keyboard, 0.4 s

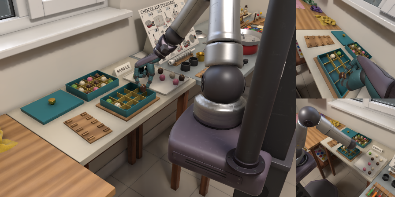R -10 586 1069, -3 98 -20, -99 0 16, 9, tips 15 30 125, 15 64 126, 7 44 67, -10 41 60, -21 40 54. Camera 1430, 1 52 85, 100 -2 0

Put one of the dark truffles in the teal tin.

> a49 f14 s67 q9 x9
